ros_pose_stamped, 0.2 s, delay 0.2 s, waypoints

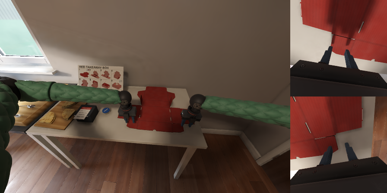R 619 -229 41, 1 8 -100, 0 -100 -8, 40. L 618 155 40, 0 -8 -100, 0 -100 8, 40. Base. Head 5 38. Camera 148 7 641, 78 7 -62, 9 -100 0
right_pose: {position: {x: 0.6192, y: -0.2289, z: 0.0413}, orientation: {x: -0.999, y: 0.002, z: -0.003, w: 0.039}}
right_gripper: {position: 0.0404}
left_pose: {position: {x: 0.6183, y: 0.1551, z: 0.0403}, orientation: {x: 0.999, y: 0.001, z: 0.002, w: 0.039}}
left_gripper: {position: 0.0400}
base: {forward: 0.0000, left: 0.0000, turn_left: 0.000}
head: {pan: 0.088, tilt: 0.662}

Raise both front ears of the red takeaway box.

right_pose: {position: {x: 0.6183, y: -0.2115, z: 0.0409}, orientation: {x: -0.999, y: 0.011, z: 0.002, w: 0.039}}
left_pose: {position: {x: 0.6258, y: 0.1732, z: 0.0385}, orientation: {x: 0.999, y: -0.008, z: 0.001, w: 0.039}}
base: {forward: -0.0002, left: 0.0000, turn_left: -0.001}
head: {pan: 0.080, tilt: 0.665}
